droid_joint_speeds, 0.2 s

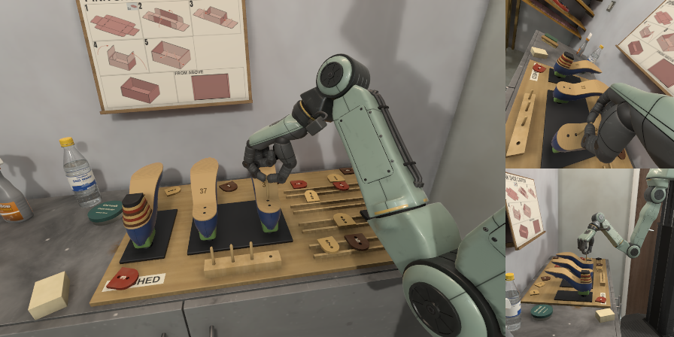R joints 9 12 125 27 -102 -28, 568 32 153, 7 4 -100, 83 55 9, 0, tips 22 44 129, 25 64 131, 8 54 76, -14 51 68. Torso joints 623. Base. Camera 144 282 423, 80 -41 -43, -47 -88 -5

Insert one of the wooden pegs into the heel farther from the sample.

[0.05, -0.09, 0.03, 0.10, 0.14, -0.04, 1.00, 0.000, 0.000, 0.000, 0.000, 0.000, 0.000, 0.000, 0.000, 0.000, 0.000, 0.000, 0.000, 0.000, 0.000, 0.000, 0.00]
